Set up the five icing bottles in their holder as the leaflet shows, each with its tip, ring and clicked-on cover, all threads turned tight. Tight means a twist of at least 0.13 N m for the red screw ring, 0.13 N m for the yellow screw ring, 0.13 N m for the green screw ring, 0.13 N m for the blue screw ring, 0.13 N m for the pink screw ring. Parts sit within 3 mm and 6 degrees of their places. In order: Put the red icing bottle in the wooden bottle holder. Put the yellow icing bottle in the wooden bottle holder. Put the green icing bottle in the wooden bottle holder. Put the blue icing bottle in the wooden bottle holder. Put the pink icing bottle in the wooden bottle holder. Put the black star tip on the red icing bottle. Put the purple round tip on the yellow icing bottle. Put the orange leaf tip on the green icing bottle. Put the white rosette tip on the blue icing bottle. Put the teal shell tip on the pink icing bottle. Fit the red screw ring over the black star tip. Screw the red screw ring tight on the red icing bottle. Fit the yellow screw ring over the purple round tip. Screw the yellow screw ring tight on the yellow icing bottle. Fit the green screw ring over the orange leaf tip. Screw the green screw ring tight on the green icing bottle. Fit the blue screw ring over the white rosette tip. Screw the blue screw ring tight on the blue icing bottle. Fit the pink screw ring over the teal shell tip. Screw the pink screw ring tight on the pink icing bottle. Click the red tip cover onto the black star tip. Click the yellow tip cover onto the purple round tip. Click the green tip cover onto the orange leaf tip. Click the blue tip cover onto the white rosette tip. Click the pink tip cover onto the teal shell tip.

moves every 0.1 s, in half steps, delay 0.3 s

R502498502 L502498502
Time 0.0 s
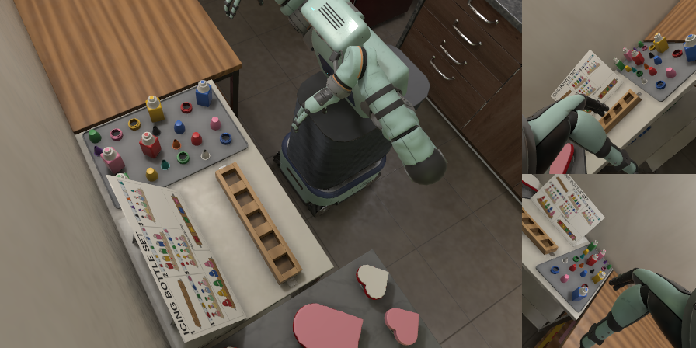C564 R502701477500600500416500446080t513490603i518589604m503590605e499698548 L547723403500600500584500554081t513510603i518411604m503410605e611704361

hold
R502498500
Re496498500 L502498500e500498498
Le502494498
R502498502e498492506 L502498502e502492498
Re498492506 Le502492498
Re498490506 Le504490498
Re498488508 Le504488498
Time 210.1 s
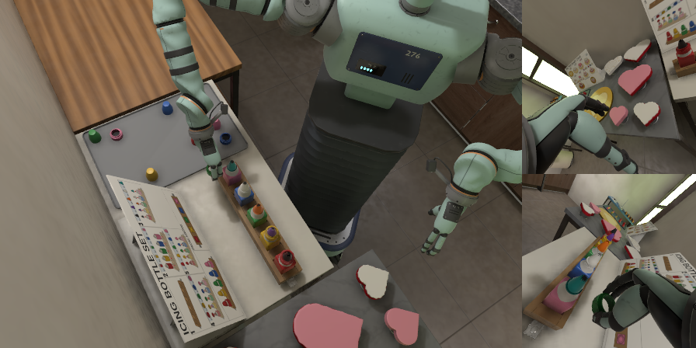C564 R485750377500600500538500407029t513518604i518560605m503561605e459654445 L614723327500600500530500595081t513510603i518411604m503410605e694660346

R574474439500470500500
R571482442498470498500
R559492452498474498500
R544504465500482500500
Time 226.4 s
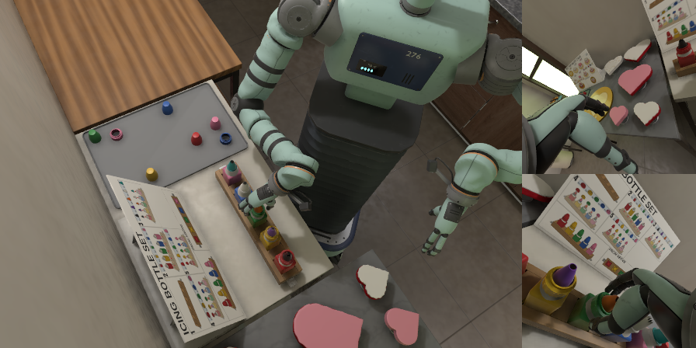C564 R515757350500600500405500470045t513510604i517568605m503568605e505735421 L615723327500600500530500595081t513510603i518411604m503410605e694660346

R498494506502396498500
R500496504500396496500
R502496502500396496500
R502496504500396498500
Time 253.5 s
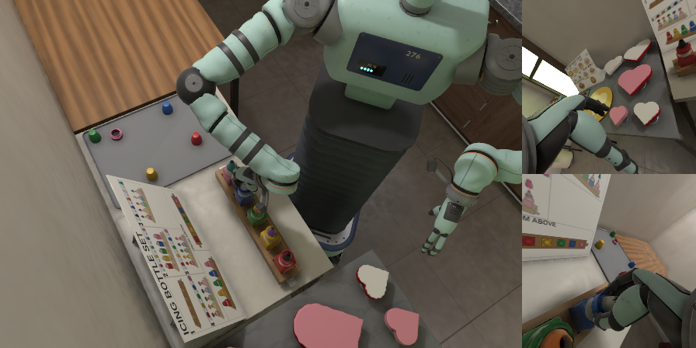C564 R505756366500600500420500560031t513517604i518561605m503562605e474688399 L614723327500600500530500595081t513510603i518411604m503410605e694660346

R498500504500604500500
R498500502500606500500
R498502504500608500500
R498502504500608498500
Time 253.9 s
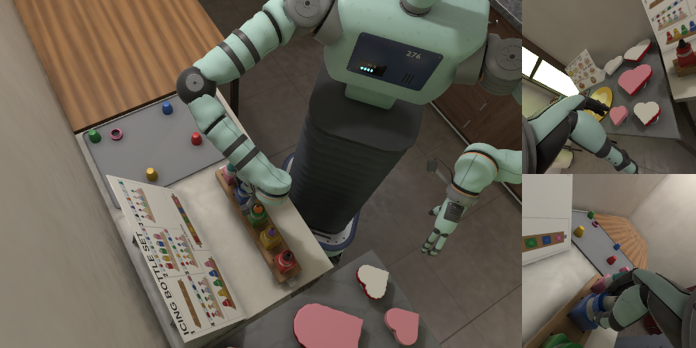C564 R505756366500600500454500589029t513519604i517560605m503562605e475686397 L614723327500600500530500595081t513510603i518411604m503410605e694660346

R500502504500608498500
R500502504500608500500
R500502504498608500500
R500502504498608500500
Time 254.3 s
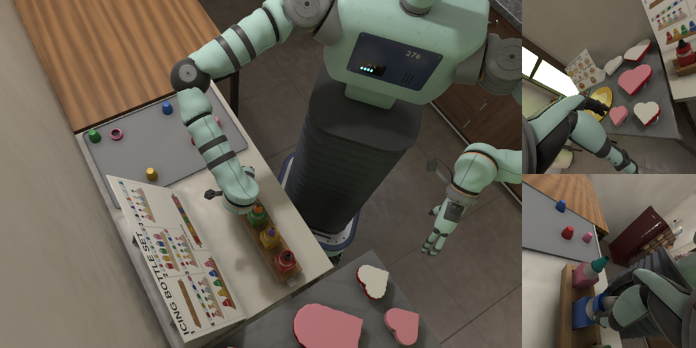C564 R504757367500600500534500594029t514519604i517560605m503561605e471685402 L614723327500600500530500595081t513510603i518411604m503410605e694660346

R500502504500608498500
R500502504498608498500
R500502504498608500500
R500502502498606500500
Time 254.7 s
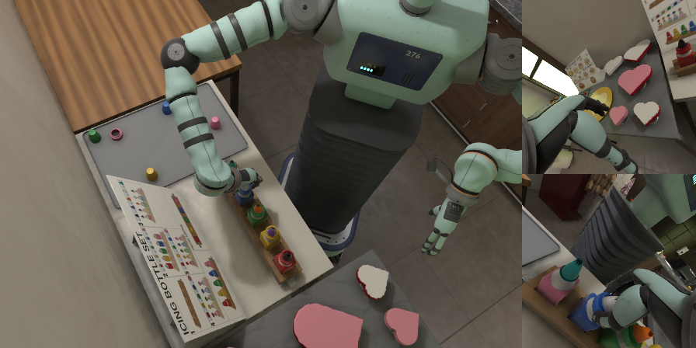C564 R505757367499600500592500538029t514519604i517560605m503561605e464684416 L614723327500600500530500595081t513510603i518411604m503410605e694660346

R500502502498596500500e487464551
R500502502498588500500
R500502502500582500500t500527490
R504502504500576498500e500520540
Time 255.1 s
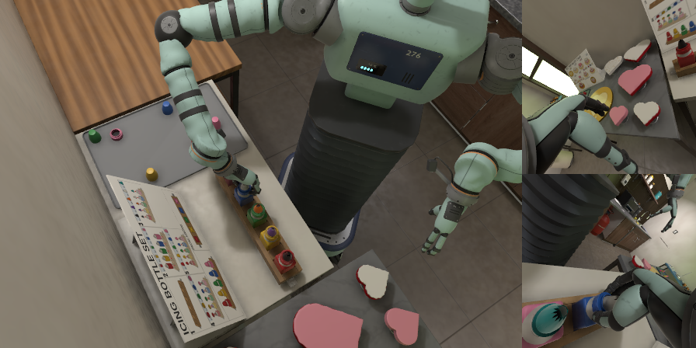C564 R505757367499600501591501459029t514519604i517560605m503561605e460680432 L615723327500600500530500595081t513510603i518411604m503410605e694660346

R504502504498572498500e507562558
R500502504498582502500
R500502502498596502500
R498502500498606502500
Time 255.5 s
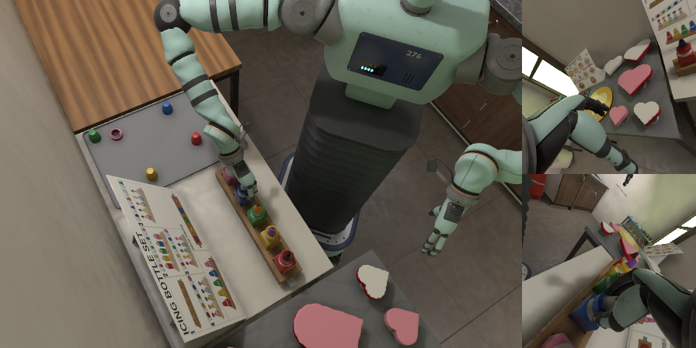C564 R506757367500600502557501418029t513518604i517560605m503561605e459677440 L615723327500600500530500595081t513510603i518411604m503410605e694660346

R498502500498610502500
R498502500498610504500
R498502502500610504500t504528491i500482495
R498500502500610502500
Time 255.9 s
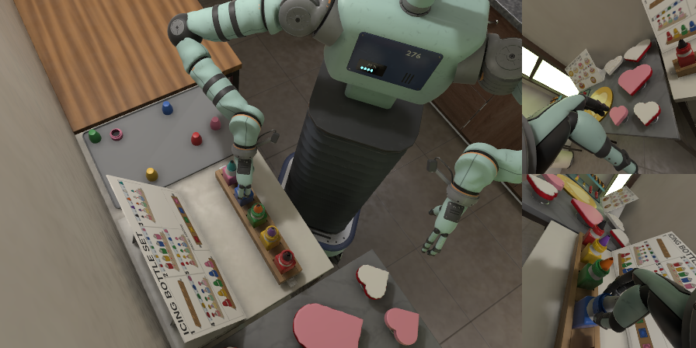C564 R506757367501600501480501402029t511518604i517560605m503561605e463696448 L615723327500600500530500595081t513510603i518411604m503410605e694660346

R498500500500608504500
R500500502502584504500
R502500506502540504500
hold
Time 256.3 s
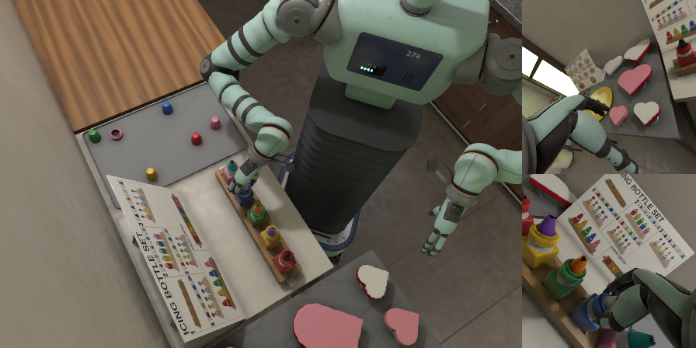C564 R505757366502600499414501449029t512518604i518559605m503561605e482724442 L614723327500600500530500595081t513510603i518411604m503410605e694660346

hold
hold
Rt501515497i499491498m500495499
Rt499500500i500500501m500499500
